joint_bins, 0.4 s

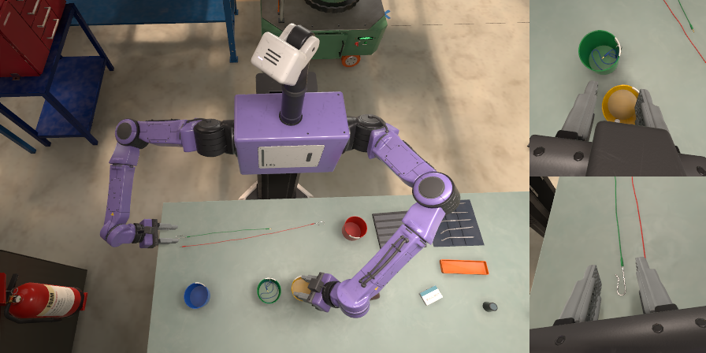R joints 121 111 40 98 88 106 -147, 295 -430 62, -11 74 -67, 99 15 1, 42. L joints 119 23 47 87 -4 -64 -79, 508 28 187, -20 -52 -83, -85 51 -11, 46. Torso joints 824. Base. Camera 574 -92 1208, -40 1 -91, 3 100 0

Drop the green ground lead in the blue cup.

137 123 104 118 137 111 124 65 128 128 128 128 128 128 128 126 128 128 128 128
